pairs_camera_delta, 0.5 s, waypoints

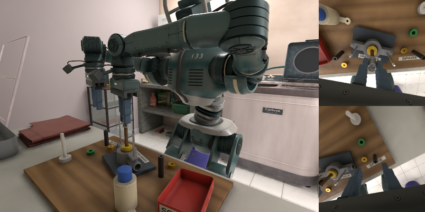R -228 -3 641, 0 98 22, -54 -18 82, 43. L -103 38 527, 0 97 23, -55 -19 81, 17. Base. Camera 1125, 0 -97 -23

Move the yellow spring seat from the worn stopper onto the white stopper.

R: position x=+11 y=+1 z=-10 | L: position x=-12 y=+0 z=-83 rotation rx=+0.2 ry=+0.6 rz=-0.3 grip=-17 | base forward=-1 left=+0 turn_left=+0.0
